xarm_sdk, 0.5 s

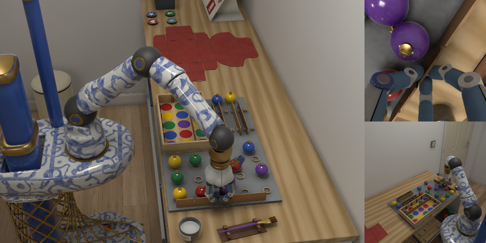R 489 -307 50, 0 0 -100, -1 -100 0, 6, tips 0 -11 147, 10 7 146, -8 6 147. Base. Camera 254 -1313 1191, 9 77 -63, 99 -12 0
arm.set_servo_cartesian([489.3, -307.1, 49.8, -179.7, 0.0, -0.4])
arm.set_gripper_position(35)
arm.move_thumb(0.0, -10.8, 147.2)
arm.move_index(10.4, 6.9, 146.1)
arm.move_middle(-7.8, 5.6, 147.5)
base.move(0.0, 0.0, 0.0)

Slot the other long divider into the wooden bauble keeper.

arm.set_servo_cartesian([489.4, -307.1, 67.4, -179.8, 0.0, -0.4])
arm.set_gripper_position(0)
arm.move_thumb(0.0, 2.4, 140.2)
arm.move_index(-2.9, -1.7, 139.1)
arm.move_middle(5.1, -2.9, 138.4)
base.move(-0.1, -0.1, 0.0)
